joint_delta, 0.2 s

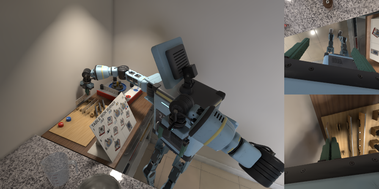R joints 94 90 -93 55 -86 78 117, 282 -800 995, 4 -7 -100, -47 88 -8, 3. L joints 134 41 -84 112 125 -105 78, 327 166 1287, 0 0 -100, 0 -100 0, 110. Torso joints 506. Base. Camera 762 402 1825, -59 -60 -54, -76 65 10

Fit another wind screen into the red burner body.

R521567540586473555437498 B500500500
